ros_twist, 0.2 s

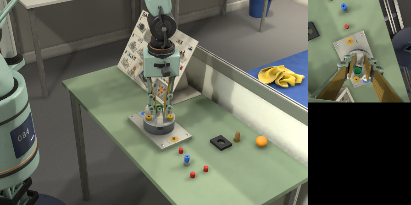R 558 230 873, 0 0 -100, -94 -34 0, 28. Base. Camera 865 -923 1693, -23 80 -55, 96 28 1

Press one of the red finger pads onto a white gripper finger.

twist: {linear: {x: 0.021, y: -0.012, z: 0.136}, angular: {x: 0.00, y: 0.00, z: 0.13}}
gripper: {position: 0.031}
cmd_vel: {linear: {x: 0.000, y: 0.000}, angular: {z: 0.00}}
